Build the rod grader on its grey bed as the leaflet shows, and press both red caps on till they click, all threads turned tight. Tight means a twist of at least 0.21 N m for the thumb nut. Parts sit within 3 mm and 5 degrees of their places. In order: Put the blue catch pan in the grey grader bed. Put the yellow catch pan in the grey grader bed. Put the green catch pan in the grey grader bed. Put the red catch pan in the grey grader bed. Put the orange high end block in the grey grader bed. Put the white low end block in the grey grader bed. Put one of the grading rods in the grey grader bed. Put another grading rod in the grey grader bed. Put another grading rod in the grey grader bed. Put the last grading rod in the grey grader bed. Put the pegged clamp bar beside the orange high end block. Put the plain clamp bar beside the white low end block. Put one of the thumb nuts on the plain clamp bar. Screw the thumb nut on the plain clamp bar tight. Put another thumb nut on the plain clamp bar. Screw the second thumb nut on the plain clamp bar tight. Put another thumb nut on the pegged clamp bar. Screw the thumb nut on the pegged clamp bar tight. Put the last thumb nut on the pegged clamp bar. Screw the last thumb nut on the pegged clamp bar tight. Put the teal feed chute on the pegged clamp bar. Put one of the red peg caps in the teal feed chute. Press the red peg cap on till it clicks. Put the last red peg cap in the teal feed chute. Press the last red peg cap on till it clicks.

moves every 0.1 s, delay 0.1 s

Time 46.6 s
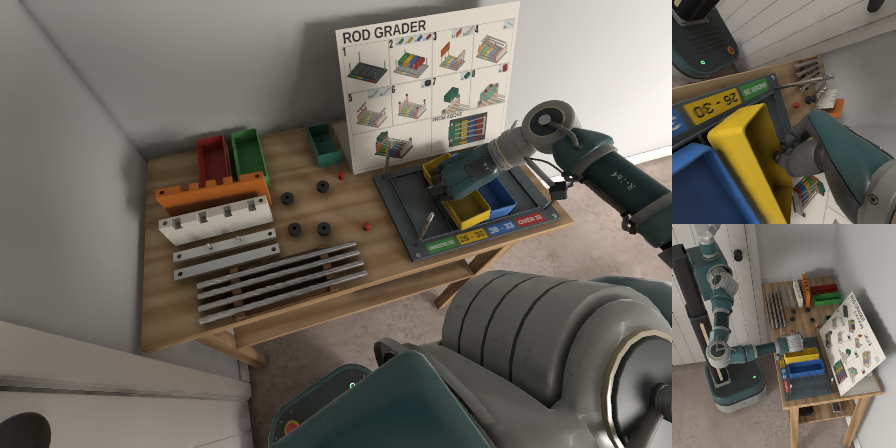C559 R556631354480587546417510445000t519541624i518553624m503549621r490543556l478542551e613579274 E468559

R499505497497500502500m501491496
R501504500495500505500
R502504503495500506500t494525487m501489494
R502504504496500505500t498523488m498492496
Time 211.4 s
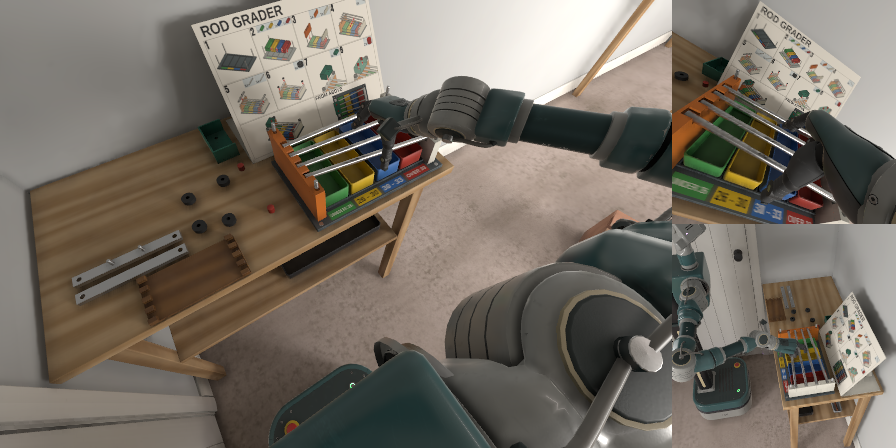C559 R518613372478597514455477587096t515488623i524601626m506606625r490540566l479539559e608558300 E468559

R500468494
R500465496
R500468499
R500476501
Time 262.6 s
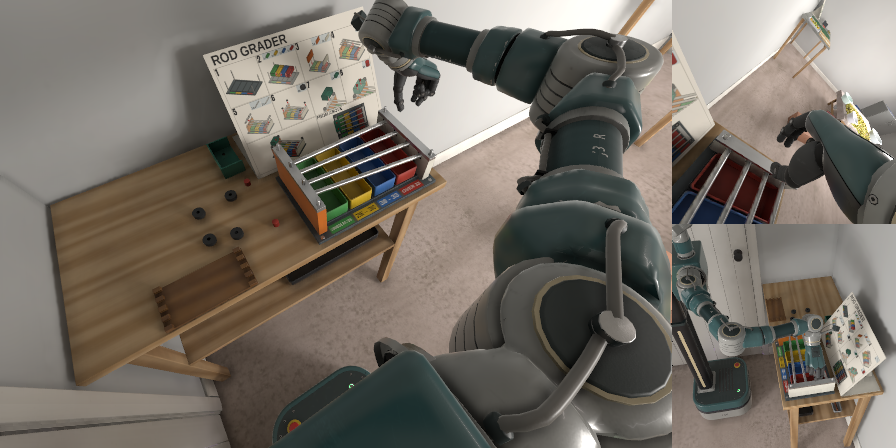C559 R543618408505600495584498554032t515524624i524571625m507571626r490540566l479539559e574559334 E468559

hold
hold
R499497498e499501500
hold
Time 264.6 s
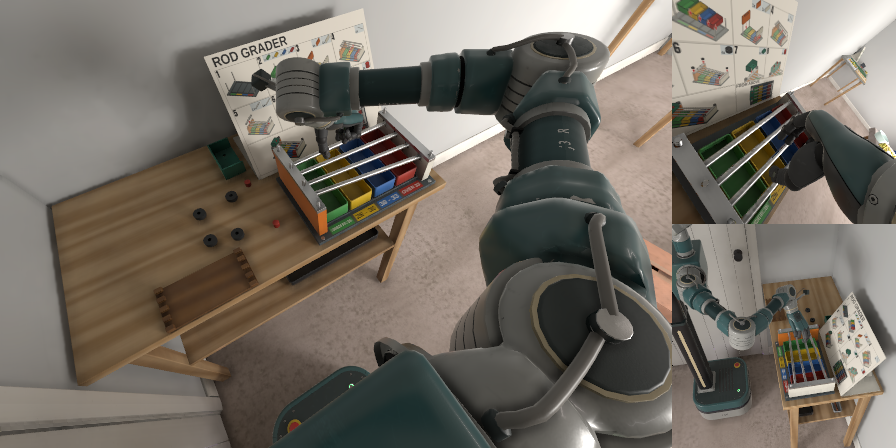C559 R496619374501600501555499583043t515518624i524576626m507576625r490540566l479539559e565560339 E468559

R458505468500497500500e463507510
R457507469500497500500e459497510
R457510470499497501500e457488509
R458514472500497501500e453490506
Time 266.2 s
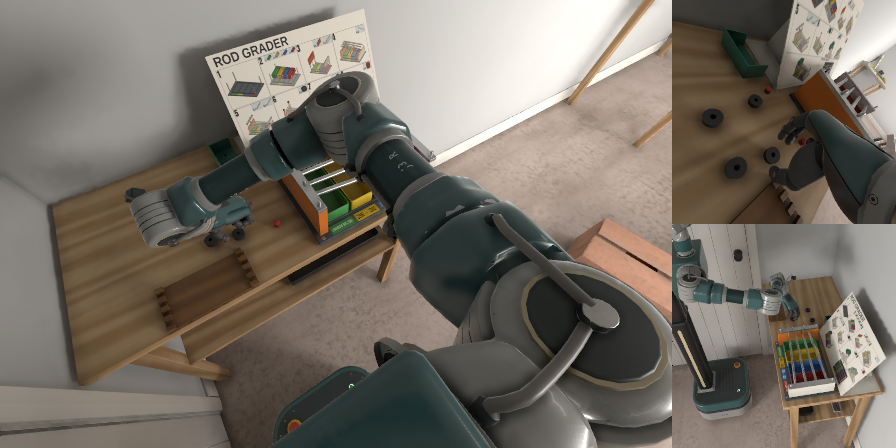C559 R441649341499600500547500588043t515518624i524576626m507576625r490540566l479539559e504573338 E468559

R500499499500499500500
R500499499
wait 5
R500500499
hold
hold
R499503500
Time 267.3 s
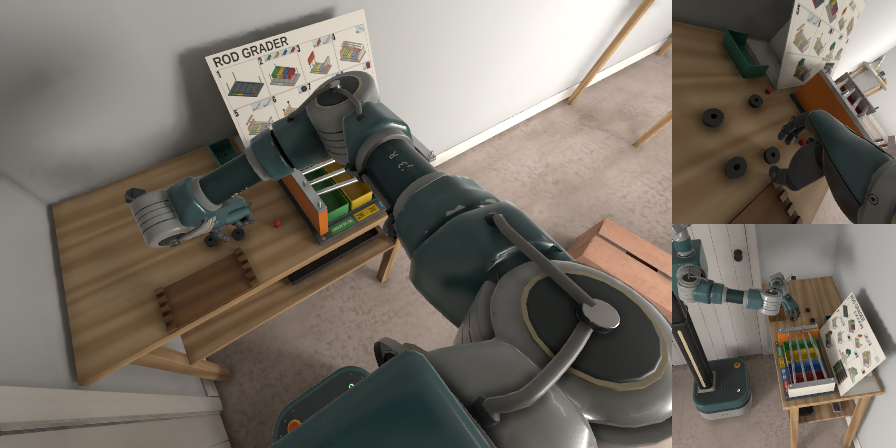C559 R441649341499600500546500589043t515518624i524576626m507576625r490540566l479539559e504573338 E468559

R499507501500501500500
R499512500
R499516499
R500514499
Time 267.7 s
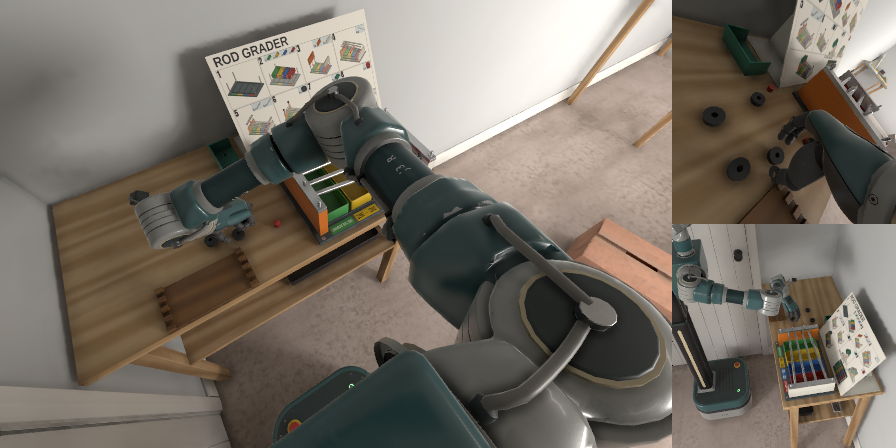C559 R440653341499600500547500588043t515518624i524576626m507576625r490540566l479539559e504574338 E468559

R500509499
R500504499
hold
R500500499
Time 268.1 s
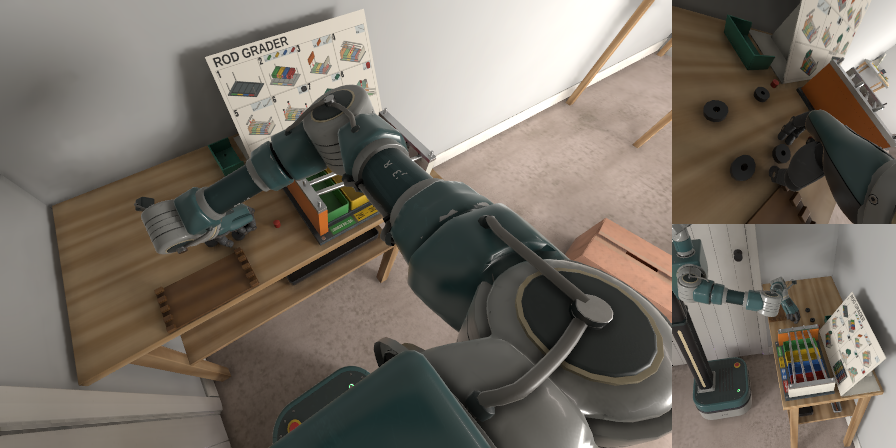C559 R440657341499600500547500588043t515518624i524576626m507576625r490540566l479539559e503577337 E468559

Rt500506500i500494500m500495500
Rt500512500i500488500m500490500
Rt500512501i500487500m500489501
Rt500510500i500494499m500489500
Rt500499500i500498500m499500500
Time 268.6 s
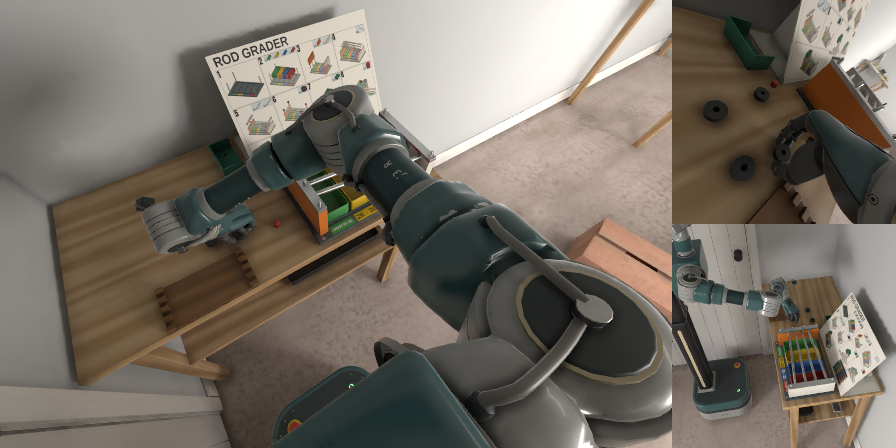C559 R440657341499600500547500588024t515527625i524565626m507567626r490540566l479539559e503577337 E468559

Rt500505498i499497499m499498498r500500499
Rt501511496i499494498m499496497r500500497l501500498
Rt501515496i499493498m500494498
Rm500494498r500500497l501501497
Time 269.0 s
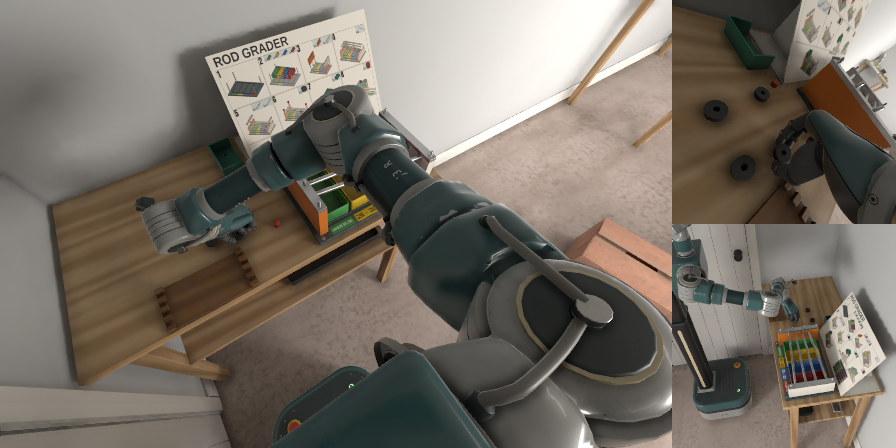C559 R440657341499600500547500588023t515528624i524564625m506566625r490540564l479539558e503577337 E468559

Rt501509498i499495499m500496499r500500497l501500497
Rr500500497
Rr500500497l500500498
Rm500495498r500500497l500500498
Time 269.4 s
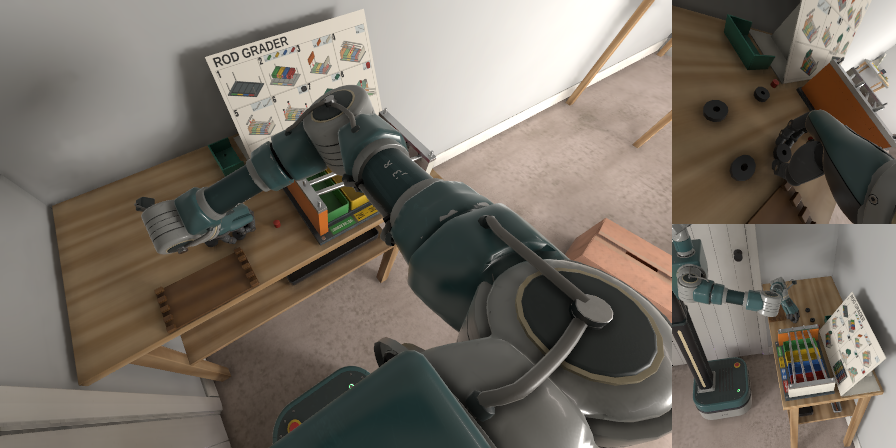C559 R440657341499600500547500588022t515528624i524564625m506567625r491540561l480539555e503577337 E468559

R500496499
R500491499r500501498l500501498
R505481500
R512470501
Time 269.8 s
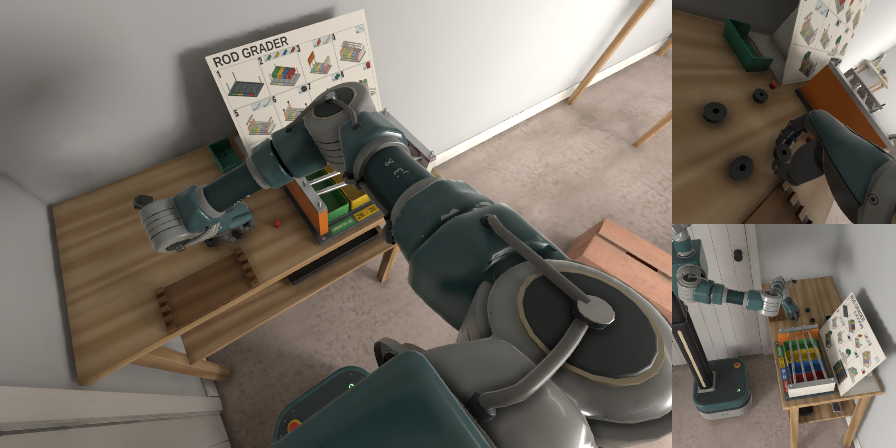C559 R441653342499600500547500588022t515528624i524564625m506566625r491540558l479540553e505574338 E468559

R521464503r499501499l500501499
R530462505500501500500
R536463506t502511497i499494498m500494498r499501499l500501499e535473512
R539466506t502513497i499493498r500501499l500501499e537467510
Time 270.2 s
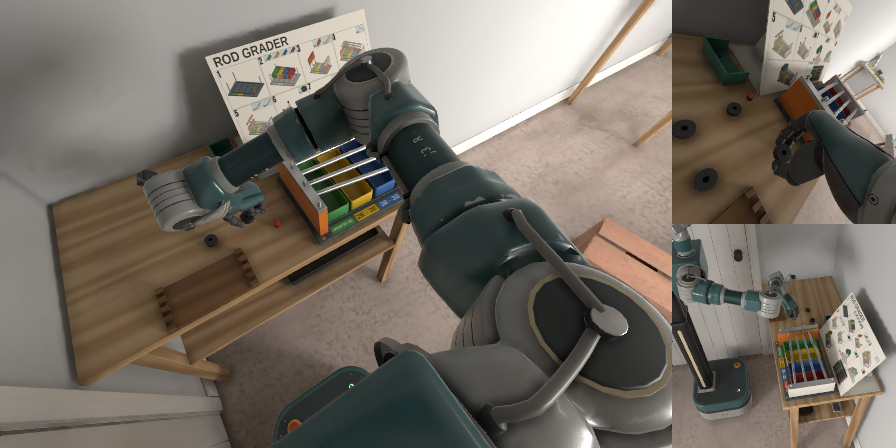C559 R451639344499600501547500588022t515528624i524564625m506566625r490541557l478541552e513567342 E468559

R541468507500501499500t502514496m500493498e540471507
R542471508500502499500r500501499e544479504
R545476510500502499500r500501499
R546481513500503500500
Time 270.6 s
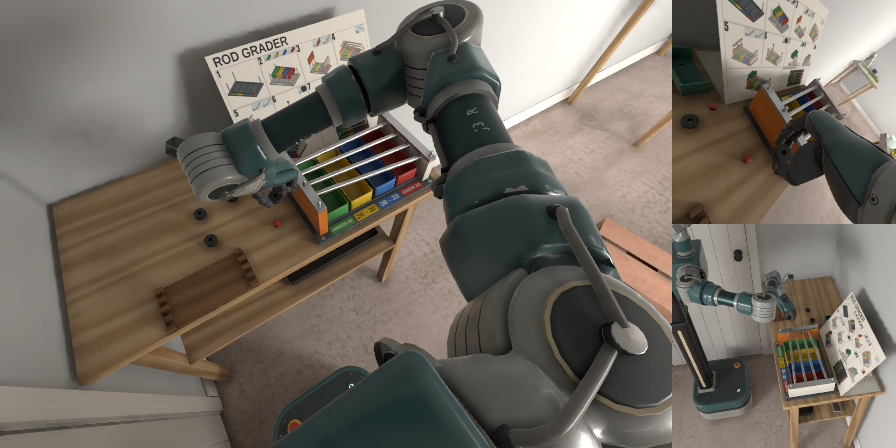C559 R472625348499600501549500587022t515529624i524564625m507566625r490542556l478542551e537554345 E468559

R547486515500504500500t501512497m499494498
R547491517500504499500t501513496m499493497
R548496518500504499500
R547500520500505500500
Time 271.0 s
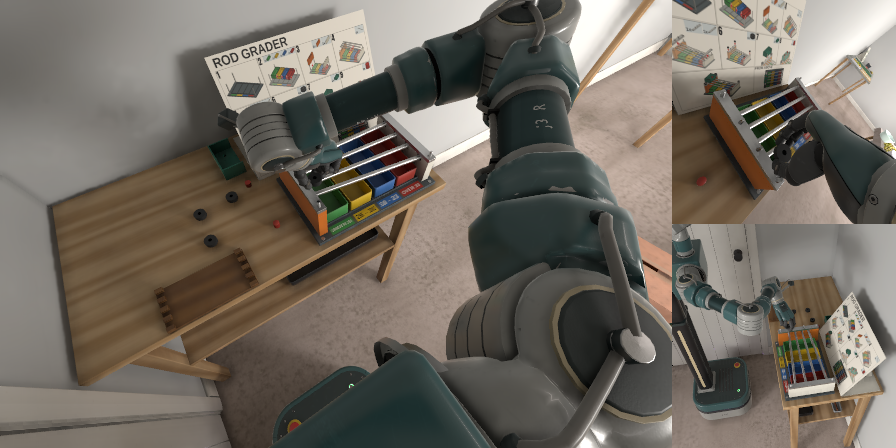C559 R490621355499600501553500585022t515528624i524564625m506566625r490543556l478542551e553552343 E468559

R547502520500506500500t502511497i499494498m500495498
R547503520500507499500t502510498i499495499m500495499
R547502521500507499500t502509498i499496499m500496499
R547501521501507500500
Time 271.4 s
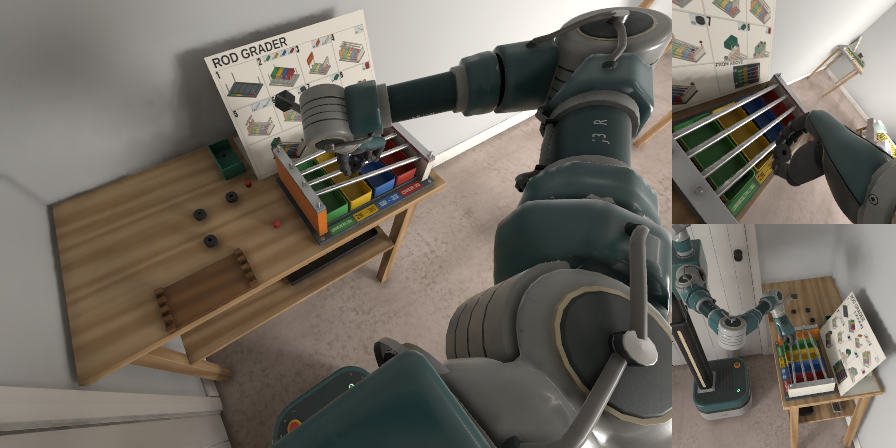C559 R511622364499600500561500579022t515528624i524564625m506566625r490543556l478542551e573552335 E468559

R547501521501507500500t501509498i499495499
R547501521500508500500
R547501522500509500500
R547502521501509500500
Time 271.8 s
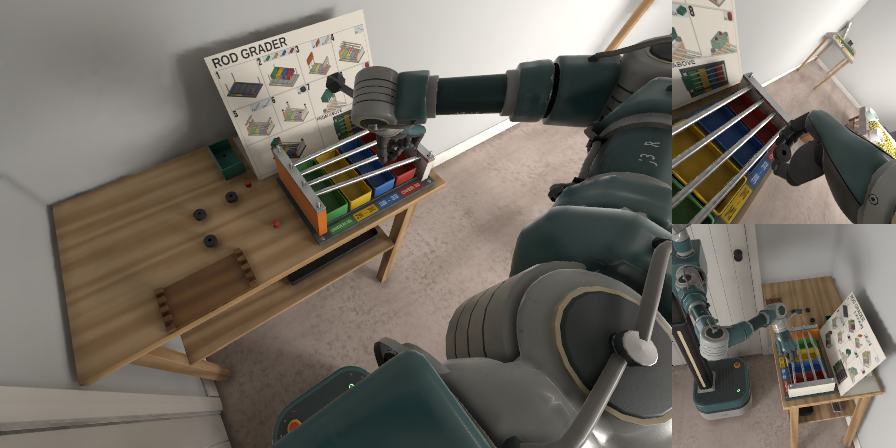C559 R531622374499600500570501572022t515528624i524564626m506566625r490543556l478542551e587554325 E468559

R545503521501509500500
R544503520500510499500
R537504517500511499500
R526506512501510500500
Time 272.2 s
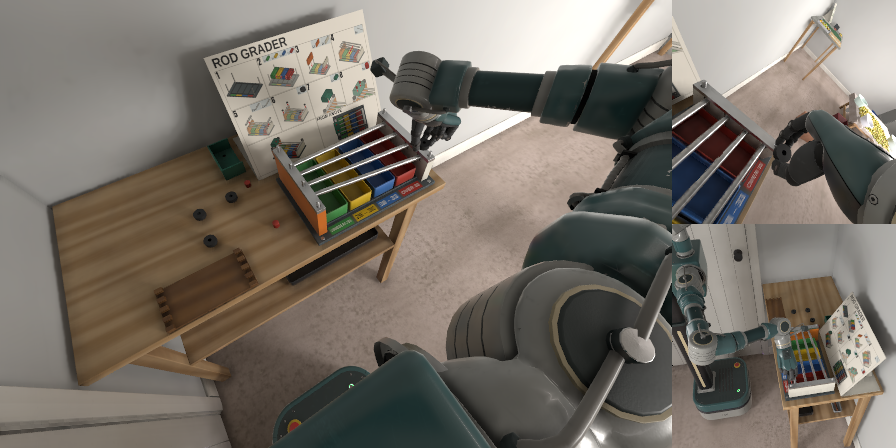C559 R551624384500600500579500561022t515528624i524564626m506566625r490543556l478542551e594555318 E468559

R514507506501507500500
R506506501501504500500
R501504499
hold
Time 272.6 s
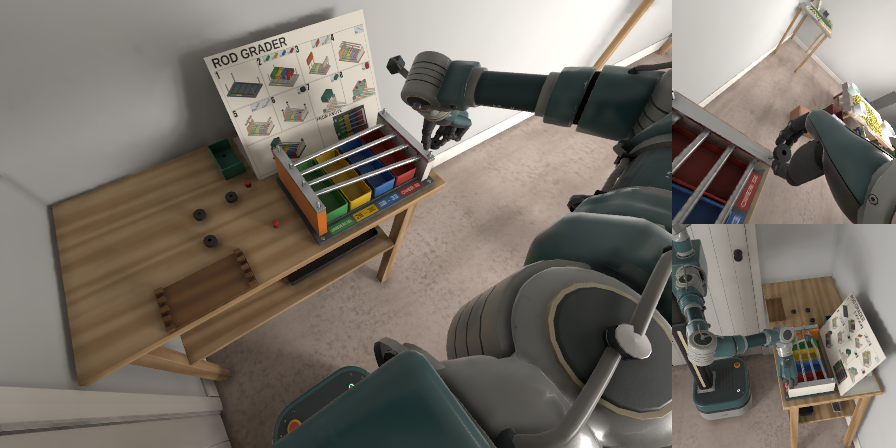C559 R557627387499600501585500553022t515528624i524564626m506566625r490543556l478542551e595556318 E468559

hold
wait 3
R498503499
R497507499
R498509499
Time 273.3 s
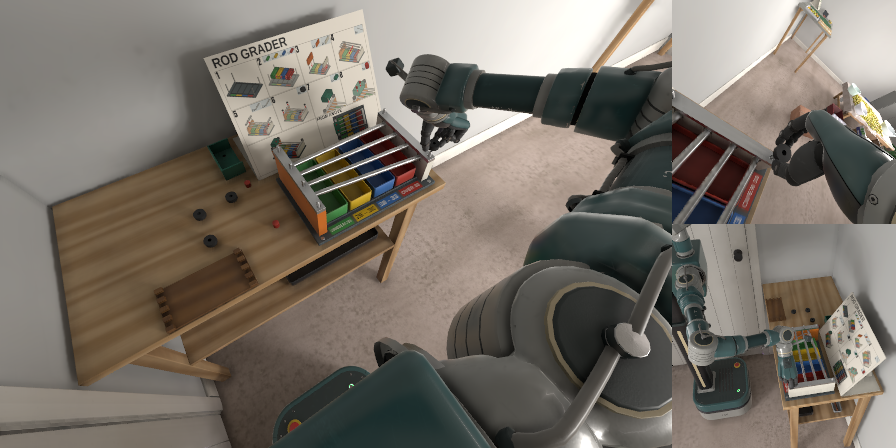C559 R556629387499600501585500553022t515528624i524564626m506566625r490543556l478542551e595556318 E468559

R500509498
R500505498
Rt500510498
Rt500512497i499494498m500495498
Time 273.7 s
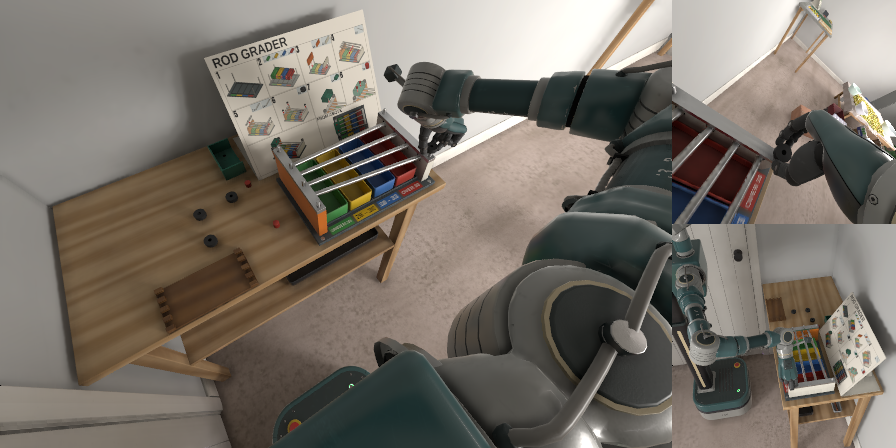C559 R556631387499600502585500553022t515528624i524564626m506566625r490543556l478542551e594556319 E468559

Rt500513497m500494498
Rt501514496i499493498
Ri499494498
hold
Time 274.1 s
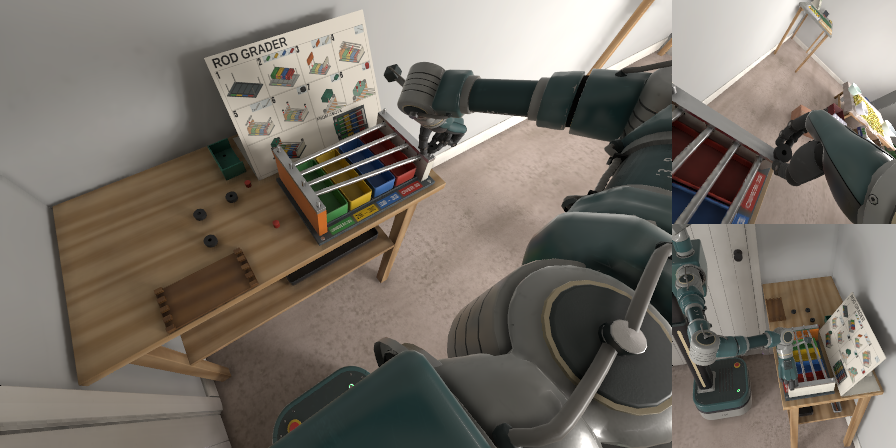C559 R556631387499600502585500553021t514528624i524563625m506566624r490543556l478542551e594556319 E468559

hold
R501502499
R502502499
R501501500
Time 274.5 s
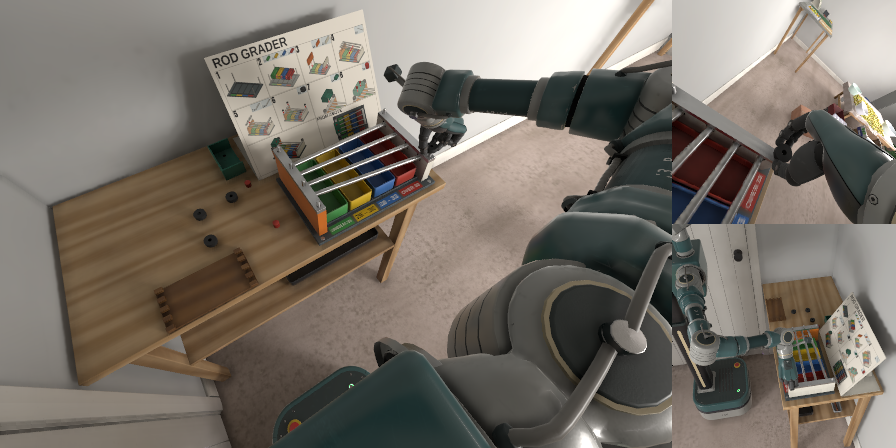C559 R556631387499600501584500554021t514528624i524563625m506566624r490543556l478542551e594556319 E468559

R499501501
R498501499
R497501497
R498501495
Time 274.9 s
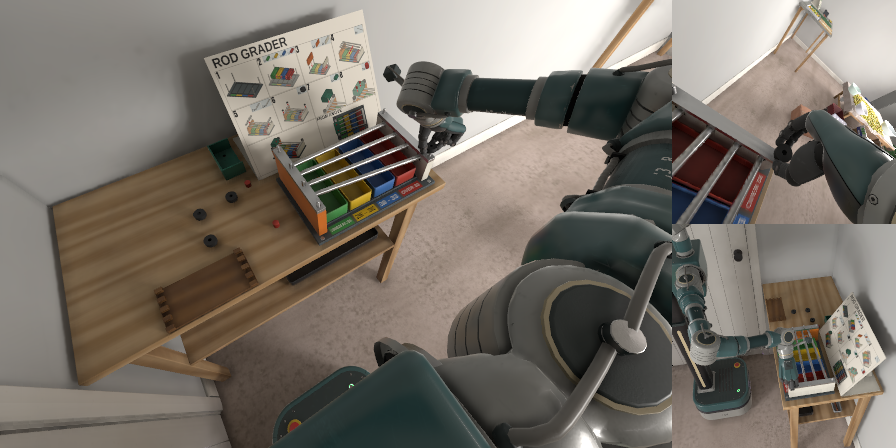C559 R556631387499600501585500553021t514528624i524563625m506566624r490543556l478542551e593556320 E468559

R500502495
R502502495
R503502496499500500500
R503502498
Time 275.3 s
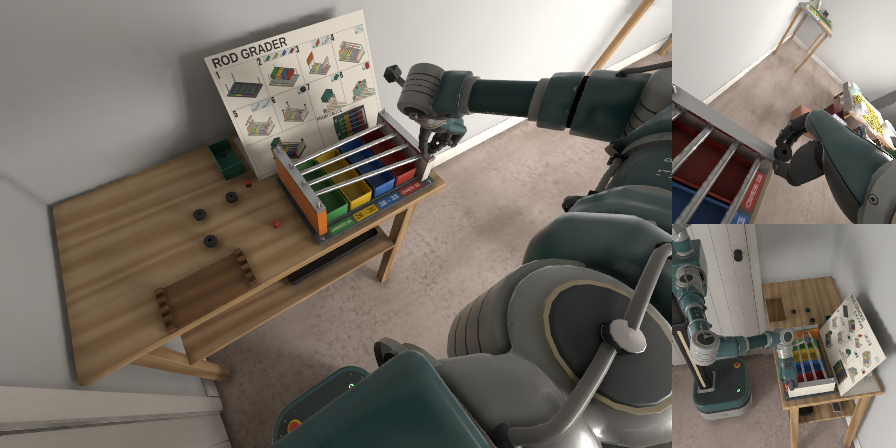C559 R556631387499600502584500553021t514529624i524564625m506566625r490543556l478542551e594556319 E468559

R503502500
R500500501t502510498
R498499500t502509498i499495499m500495498
R498499499i499496499
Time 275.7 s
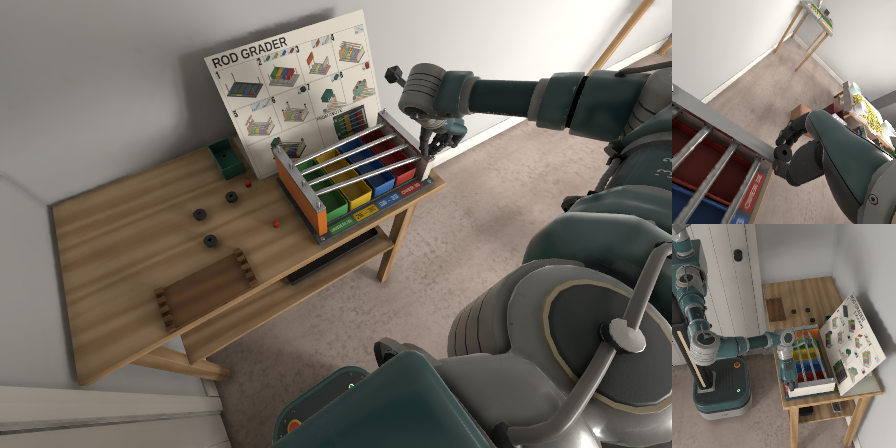C559 R556632387499600501585500553022t514528624i524563625m506566625r490543556l478542551e594557319 E468559

Rm500496499
R499498498
hold
hold
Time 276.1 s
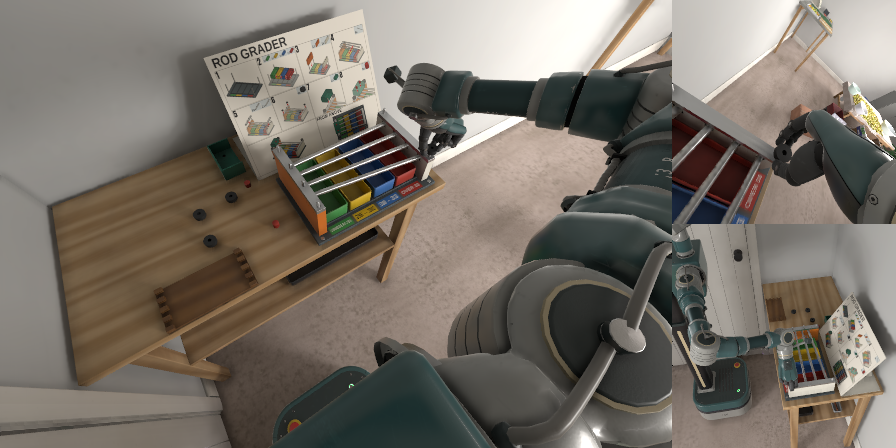C559 R556632387499600501585500553022t514528624i524563625m506566625r490543556l478542551e593557319 E468559

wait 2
R499501498
R499503498
R499504499
R499504499
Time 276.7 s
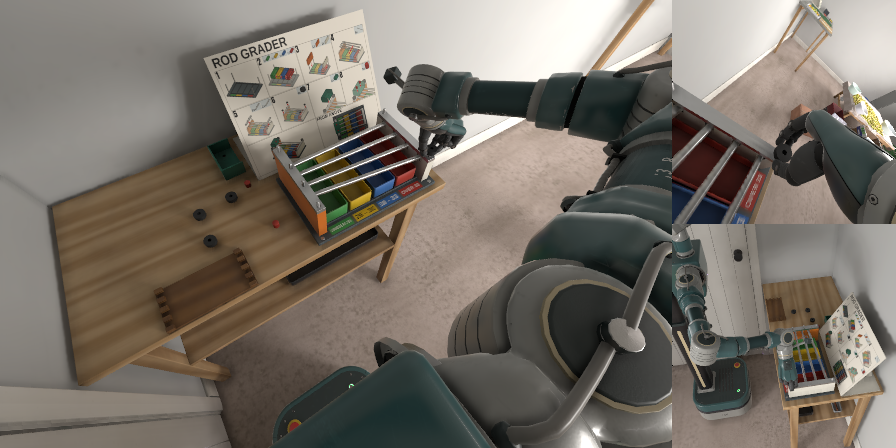C559 R556633387499600501585500553022t514528624i524564625m506567625r490543556l478542551e593557319 E468559

Rt502508498i499495499m500494498
Rt502509498
Rt502511497i499494498m500493497
Rt502512497i499493498m500492497
R499501498500504500500t503515496i499492498m500491497
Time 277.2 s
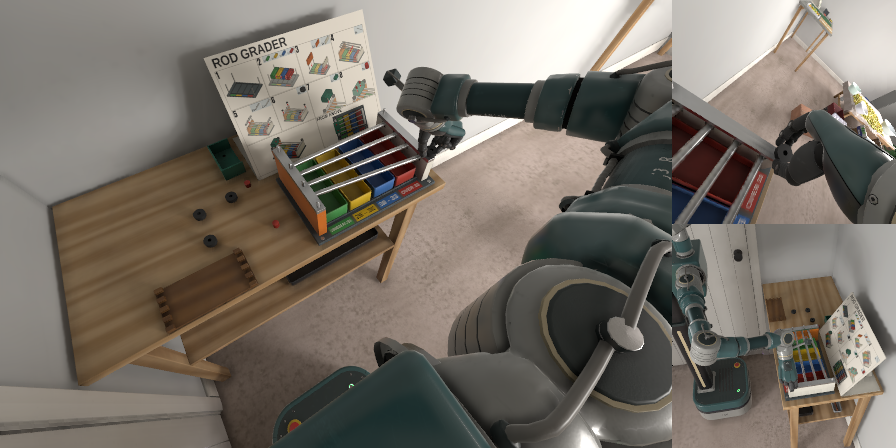C559 R556633387499600501585500553021t515529624i524563625m506566625r490543556l478542551e593557320 E468559

R499500499500523500500t503517495i498492498m500490496e485498516
R499501500500544500500i498491497
R499501500500554500500t503517495
R500501500499556500500
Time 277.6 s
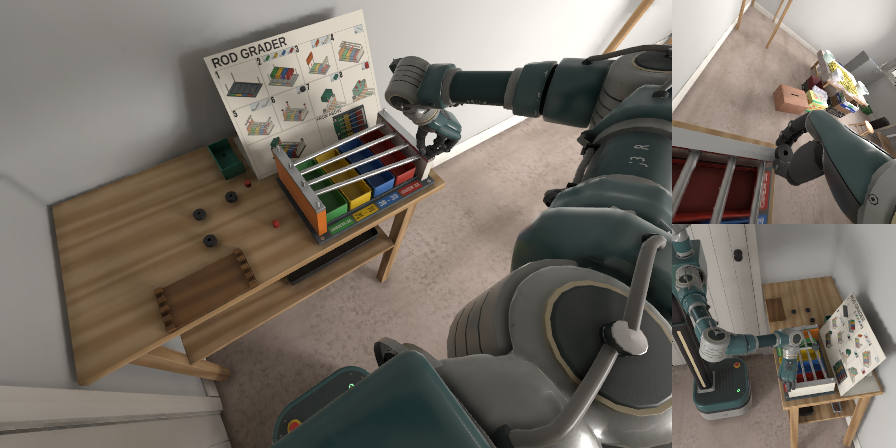C559 R556633387500600502600500502020t514530624i523562625m507567625r490543556l478542551e584557328 E468559

R500501499499556501500e470505520
R500501499500556501500
R499501500500556500500
R499501500500556500500
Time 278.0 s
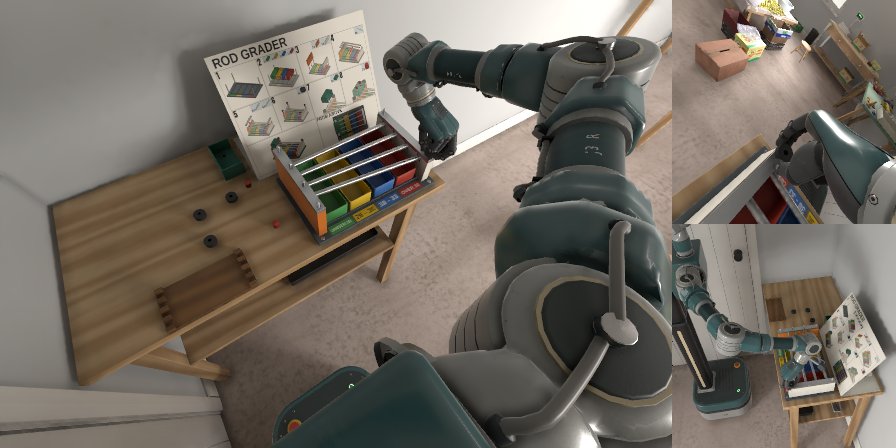C559 R557634387500600502576501435020t514530624i523563625m507567625r490543556l478542551e575559334 E468559

R499501500500556501500
R499501499500556501500m499488495
R499501499501556501500
R499501499501556501500
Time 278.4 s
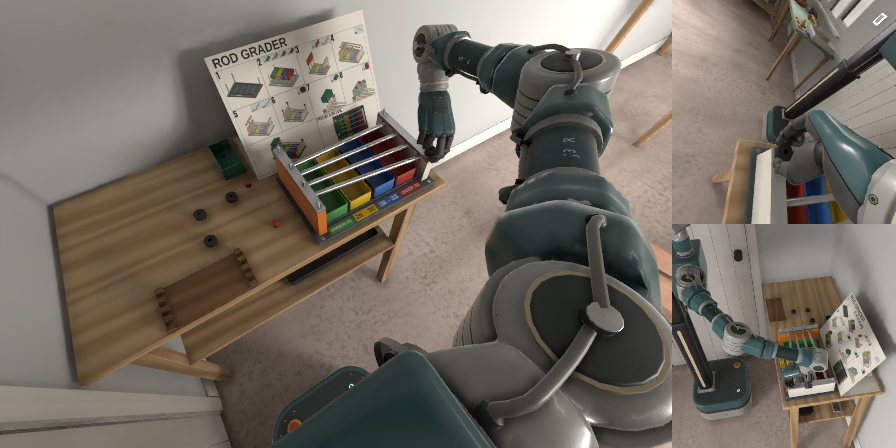C559 R558634387501600500504500400020t515531623i524564625m507568625r490543556l478542551e569563337 E468559

R499501500501556501500
R498501500501556501500
R498501500501556501500
R499500500500552501500t500511497i499491498m500491498
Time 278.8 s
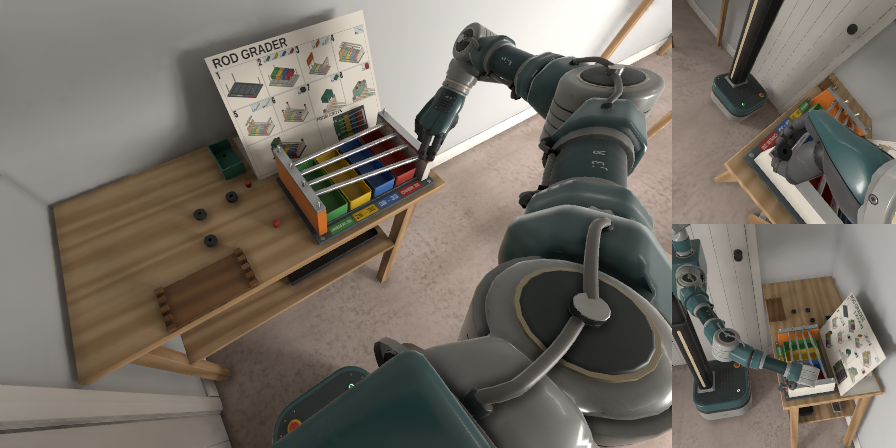C559 R558634386501600500422501437020t518531624i524565625m506567624r490543556l478542551e583564328 E468559

R499500500t499504499i500497499m500497499
R499500501501501501500t499500500i500501500m500501500e499496502
R498500502501474500500t500499500i499502500m500502500e477501519
R498500503501454500500t499499500i499502500m500502500
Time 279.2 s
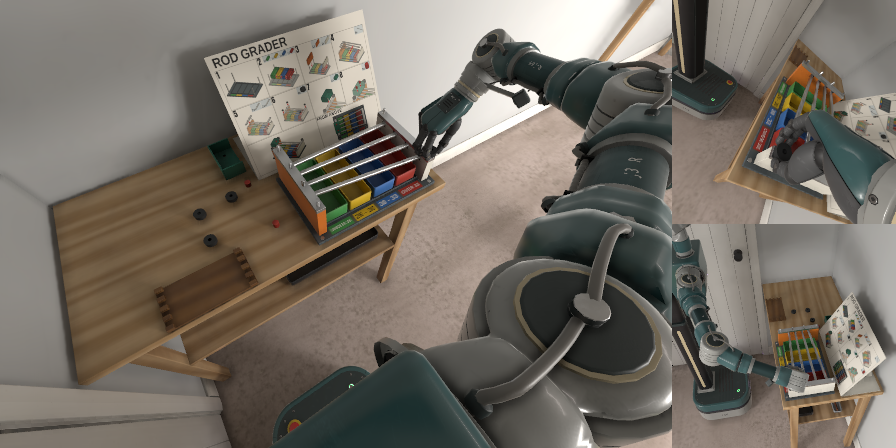C559 R557634386501600500418501443024t518530624i524567626m506569625r490543556l478542551e585562327 E468559

R497500502501445500500t498498500i499501500m500502500
R498499500500444499500t499497500i500501500m500503500
R500498498500444499500m500502500
R500498498500444500500i500498499m500499500
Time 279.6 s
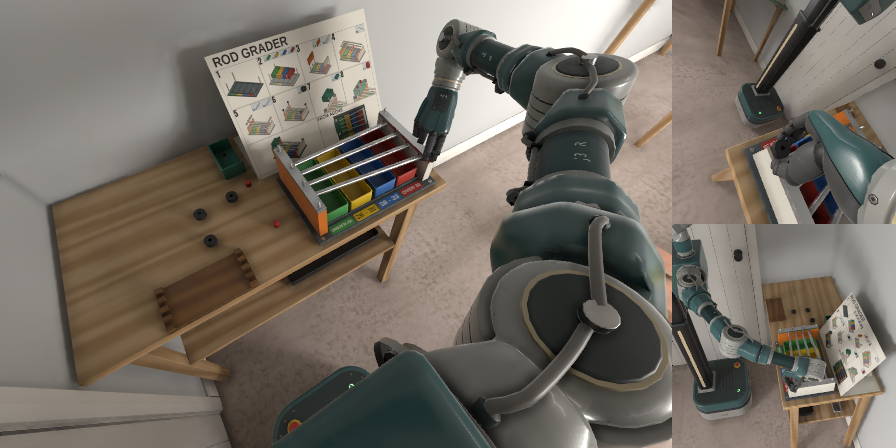C559 R557634387500600501475501403029t517527624i524572626m506571625r490543556l478542551e574563334 E468559

R499498498500444499500
R498498499500444499500
R499497499500444499500
R499498498500444499500e515489492
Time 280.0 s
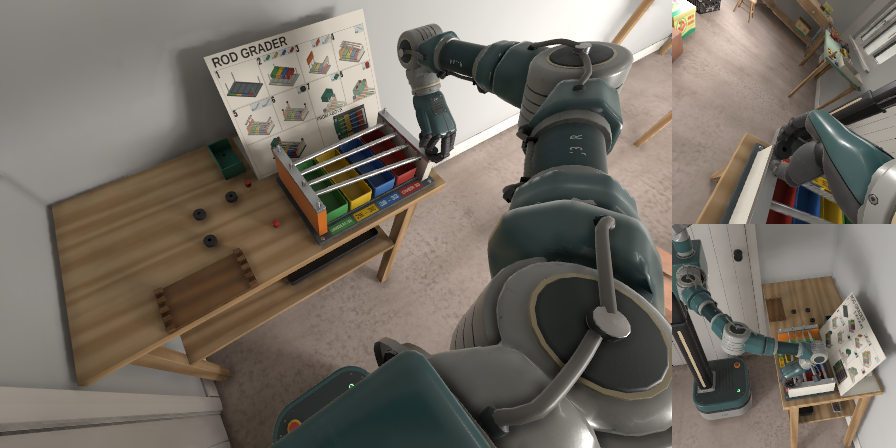C559 R556633387499600501555501416030t517526624i524571625m506571625r490543556l478542551e571561336 E468559

R499498498500445499500i500498499m500498499
R498498498500445499500i500499500
R498498498500445500500m500498499
R499498497500445500500i500501501
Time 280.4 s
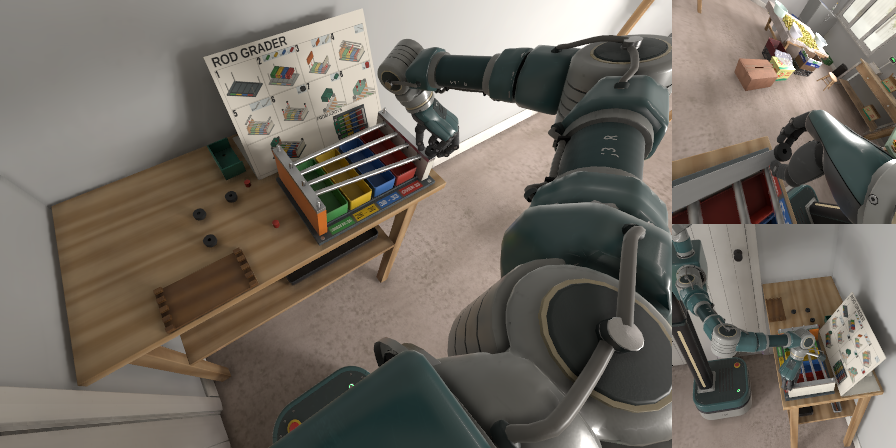C559 R556633387500600501600500495029t517526624i524569625m506570624r490543556l478542551e583557329 E468559

R499498497501445500500
R499499498501445500500
R500499498500445500500m500498500
R501499498500448500500t498501501i500497500m500501501r500498510l501497509
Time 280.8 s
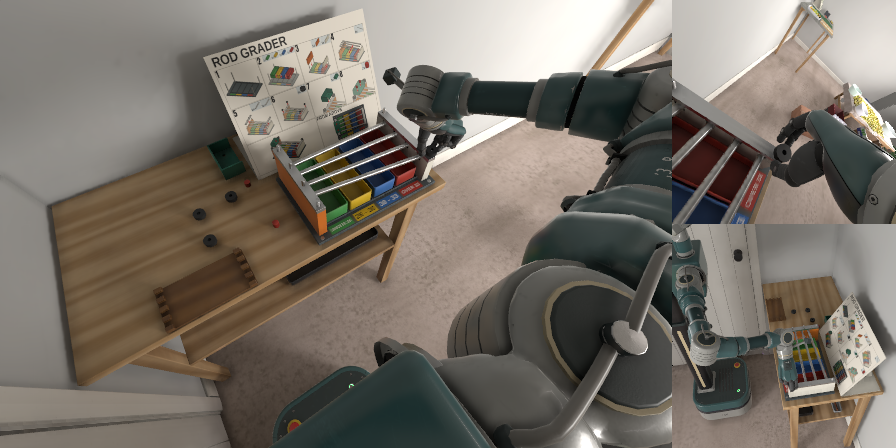C559 R556632386500600500578500563029t517526624i524570626m506570624r490543556l478542551e594556319 E468559

R501499498501459500500t498503501i500494500m500502501
R500499498501472500500t498504500
R500499499501485500500t499506500i500494500r500500503
Rt500504499i500498500m500498500
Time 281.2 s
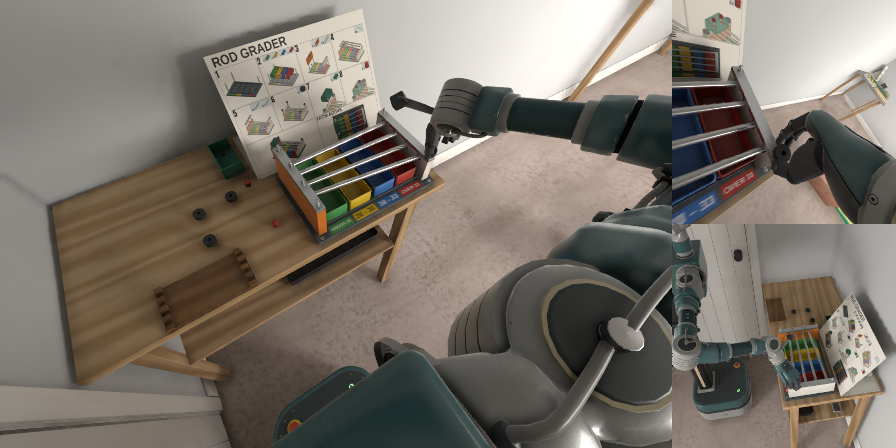C559 R556632386501600501533499595024t515528625i524564626m506571625r490541566l479539560e604557306 E468559

R501499500500500501500t501509498i499496499m500495499r500500498l500500498
Rt501515495i499494498m500493498r500500497
Rt501516495m500494498l501500497
R500499499500504500500t501518494i499493497m500494498r500500497l501501497
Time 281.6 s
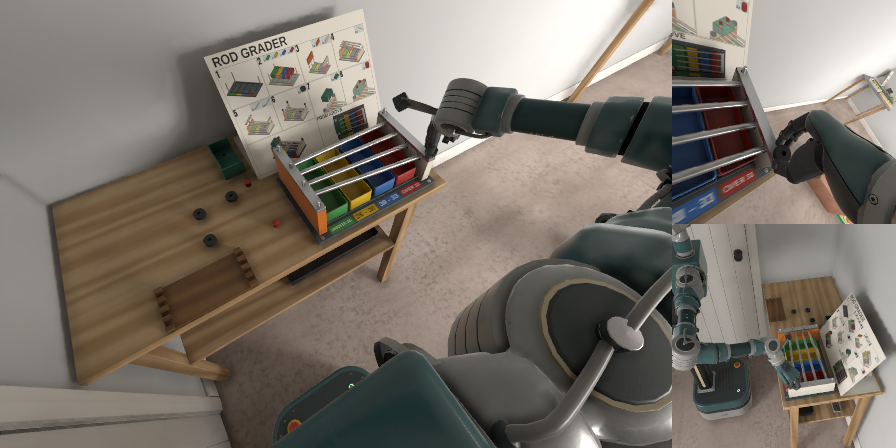C559 R556632386500600501532499595021t515530624i524563625m506567624r490541564l479539558e604557306 E468559

R500499500500523500500t501519493i499492497r500500497
R500499500500543500500t501520493i498490497m499492497l500500498
R499499500500552499500r500500497l500500498
R500499500500554499500l500500498
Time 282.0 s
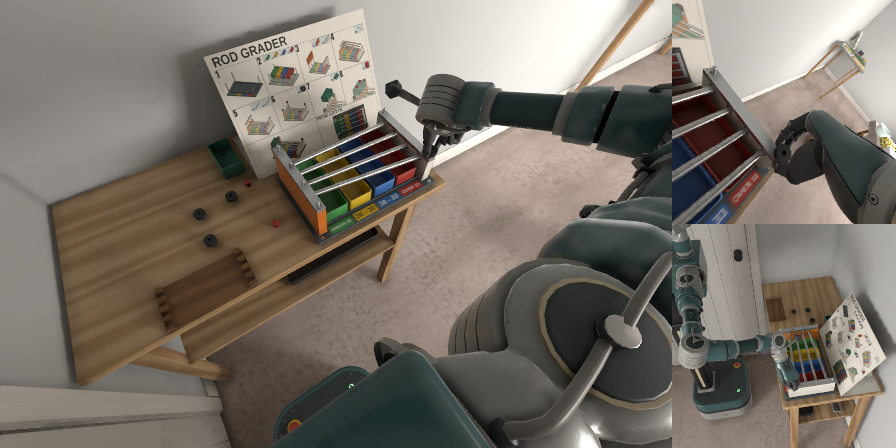C559 R556632387499600501568500573019t515531624i524563625m506568624r490540561l479540555e600557312 E468559

R500499499500554500500t503519494r500501497l500501498
R500499499500554500500
R500499499499554500500i499491497r499501498l500501498e464494530
R499499499499554500500
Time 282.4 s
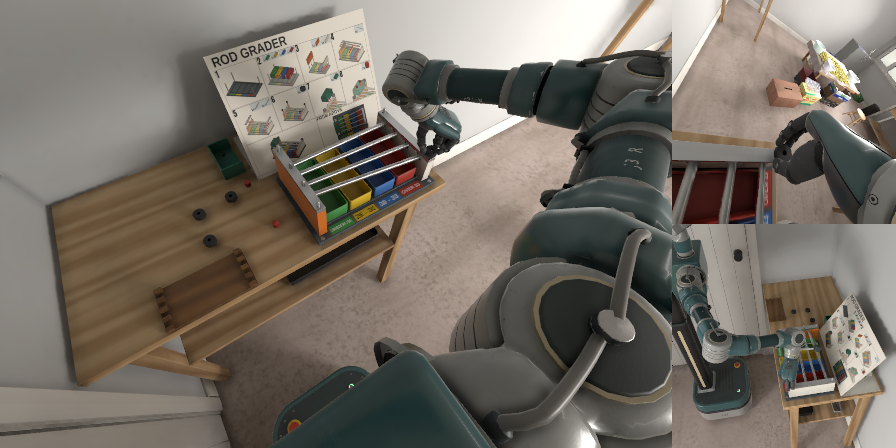C559 R556633387500600502600500502019t515531624i524563625m506568624r490541558l479540553e586558326 E468559

R499499499499553500500
R499499498499553500500t502518494i498490497m500491497r500501499l500501499
R499499499500553501500
R498499499500553501500
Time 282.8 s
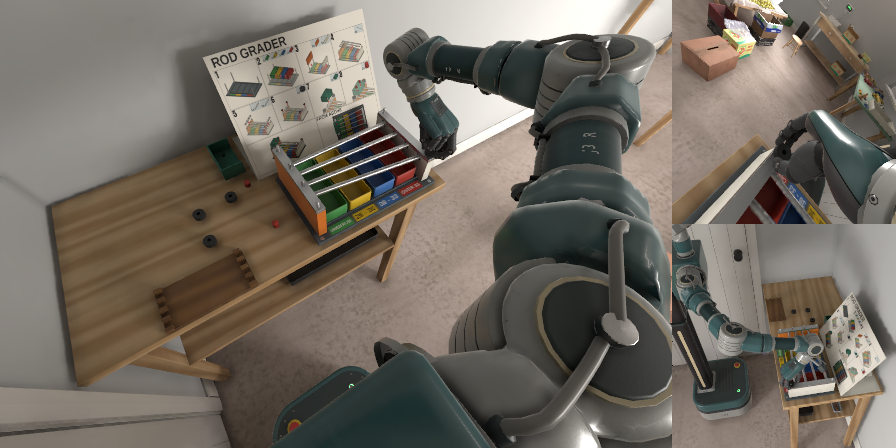C559 R557633387500600500564500423019t515532624i524564625m506568624r490542556l478542551e572560335 E468559

R498499499500553501500
R498499499501553501500
R498499499501554501500
R498499499501554501500
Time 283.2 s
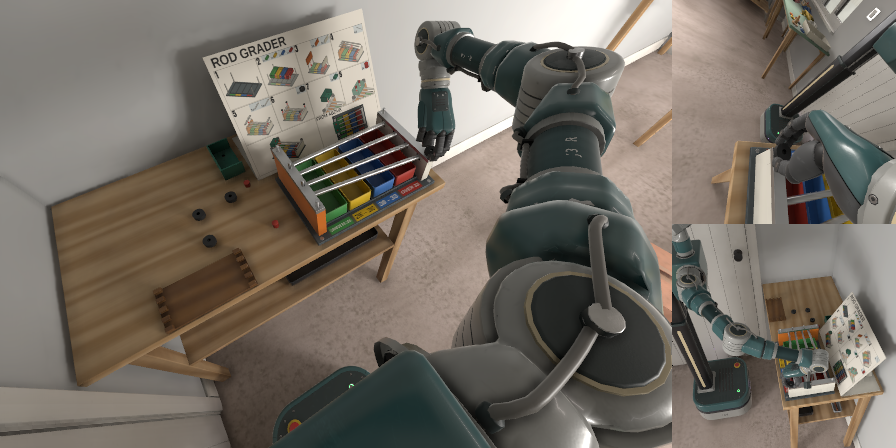C559 R557633386501600500489500401019t516532624i524564626m506568625r490542556l478542551e570563336 E468559

R497499499501553501500e521500489
R497499500501553501500
R497499500501554501500
R498499500502550501500t499513496i498491497m500493498r500501500
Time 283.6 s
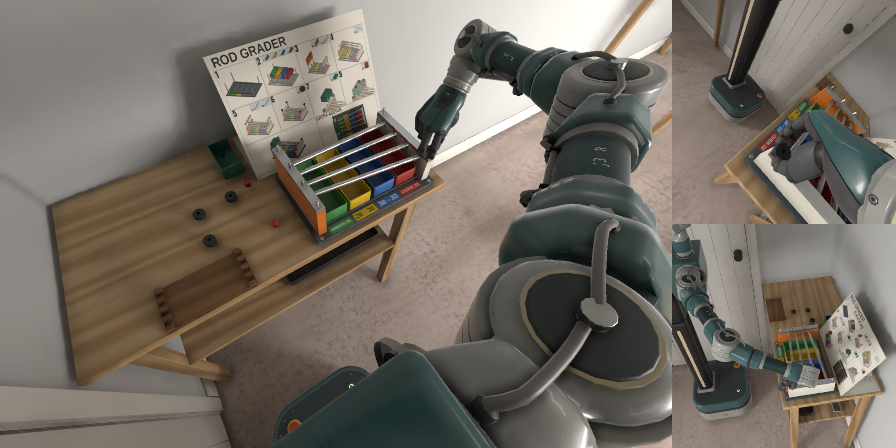C559 R557633386501600499428500431019t517532624i524564626m506568624r490542556l478542551e579563331 E468559

Rt499505499i499497499m500498500r500501500
R497499501502500501500t499500500i500501500m500501500r500499500
R497500503501473500500t500499500m500502500r500499500
R497500503501453500500t499499500i500502500m500503500
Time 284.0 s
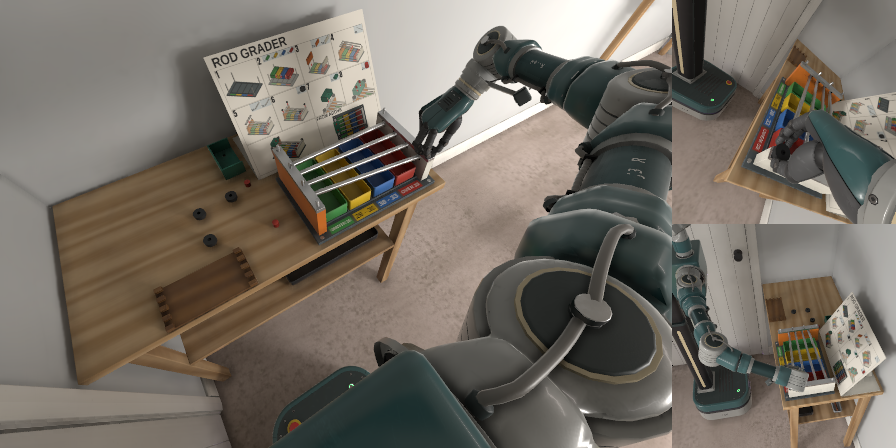C559 R557633386500600500417500444023t518530625i524567626m506569625r490542556l478542551e585562327 E468559

R497500502501445500500t499498500i500502500m500503500
R498499501501444500500t498495499i499505499m500505500r500500501l500499501
R500499499500443500500t498494499m500503500r500498503e470497516
R501499498500443499500t498495500m500501500r500499506l501498505
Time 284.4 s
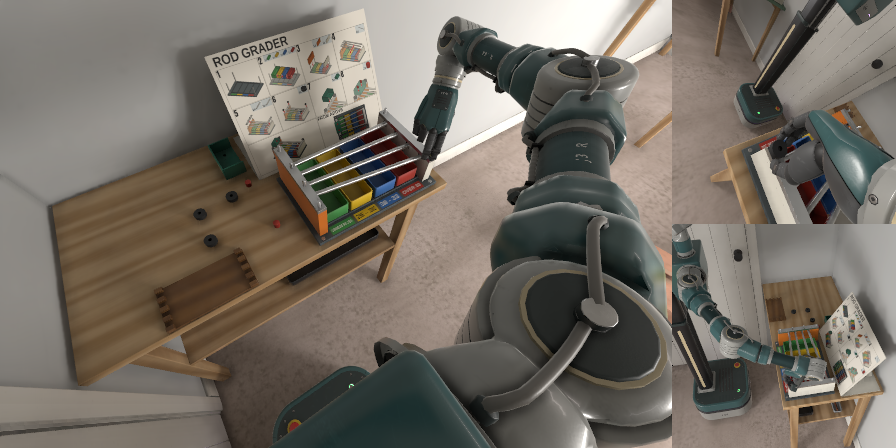C559 R557633387499600501474500403032t517526624i524573626m506573625r490542557l478541551e574564334 E468559

R499499499501443499500i500499500m500498501l501499503
R498499498500443499500r500500503l500499503
R499499498500444499500i500498500m500498500r500500502l500499504
R499499498500444500500r500500502
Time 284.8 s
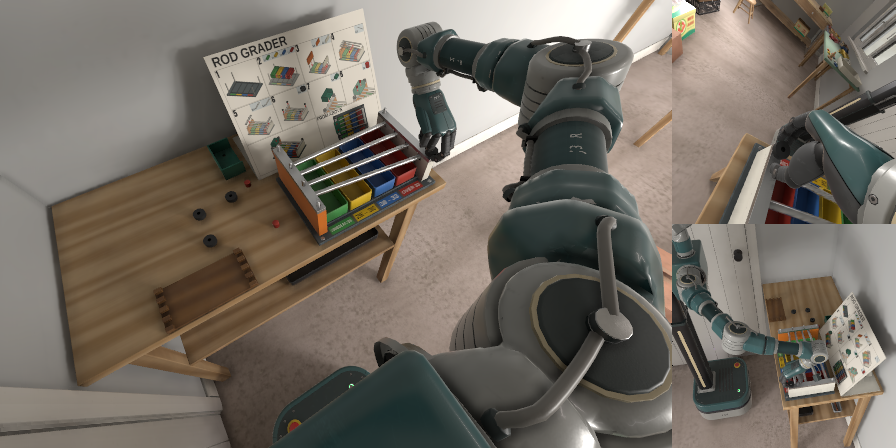C559 R556633387500600501555501416035t515522624i524572625m506572626r490541562l478540555e571560336 E468559

R499499498500445500500r500500502l501500504
R499499498501445499500r500500502e523490487
R499499498501445499500m500499500r500500502
R499499497500445500500
